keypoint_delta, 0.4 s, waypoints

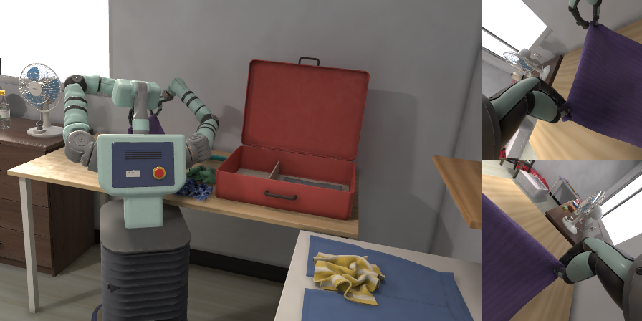R -404 525 2256, -8 100 3, -96 -9 26, 0, tips 12 36 102, 14 50 104, 4 48 104. L -463 525 2041, -8 100 3, 63 7 -77, 0, tips 13 -37 102, 14 -49 105, 4 -47 104. Base. Camera 748, 2 31 95, 100 -8 0

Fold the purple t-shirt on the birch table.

R499500501497500500505501498t504521489i502482492m500493496 L500500500t503480489i503519492m500505497 B500499500
